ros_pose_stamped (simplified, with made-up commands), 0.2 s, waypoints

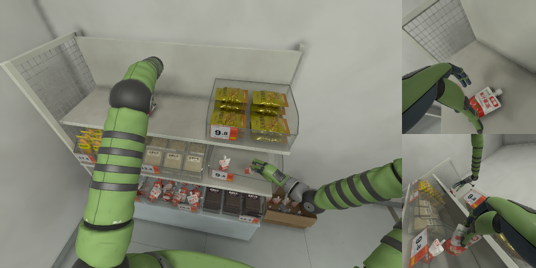R 544 -141 969, 62 42 -66, 27 67 69, 7, tips 14 23 146, 23 44 144, 6 45 144. L 783 456 1083, 5 1 -100, -8 -100 -2, 92, tips 14 12 143, 23 -94 144, 6 -94 144. Camera 54 14 1648, 69 13 -71, 18 -98 0
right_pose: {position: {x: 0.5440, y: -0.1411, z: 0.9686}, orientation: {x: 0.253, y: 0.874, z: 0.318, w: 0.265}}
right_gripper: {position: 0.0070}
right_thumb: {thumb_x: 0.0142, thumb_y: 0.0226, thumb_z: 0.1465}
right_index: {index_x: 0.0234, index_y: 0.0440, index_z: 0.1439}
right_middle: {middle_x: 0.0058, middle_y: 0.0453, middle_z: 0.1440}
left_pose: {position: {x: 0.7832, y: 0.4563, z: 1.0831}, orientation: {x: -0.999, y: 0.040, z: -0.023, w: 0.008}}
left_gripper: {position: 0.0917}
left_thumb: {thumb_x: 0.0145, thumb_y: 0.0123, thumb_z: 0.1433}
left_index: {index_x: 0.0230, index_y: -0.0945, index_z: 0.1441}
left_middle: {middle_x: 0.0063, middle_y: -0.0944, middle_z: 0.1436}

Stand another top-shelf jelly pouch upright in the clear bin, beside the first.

right_pose: {position: {x: 0.5439, y: -0.1467, z: 0.9650}, orientation: {x: 0.256, y: 0.874, z: 0.315, w: 0.266}}
right_gripper: {position: 0.0000}
right_thumb: {thumb_x: 0.0150, thumb_y: 0.0258, thumb_z: 0.1465}
right_index: {index_x: 0.0226, index_y: 0.0416, index_z: 0.1427}
right_middle: {middle_x: 0.0056, middle_y: 0.0442, middle_z: 0.1428}
left_pose: {position: {x: 0.7853, y: 0.4582, z: 1.0711}, orientation: {x: -1.000, y: -0.003, z: 0.001, w: 0.009}}
left_thumb: {thumb_x: 0.0147, thumb_y: 0.0116, thumb_z: 0.1435}
left_index: {index_x: 0.0230, index_y: -0.0947, index_z: 0.1441}
left_middle: {middle_x: 0.0063, middle_y: -0.0940, middle_z: 0.1444}
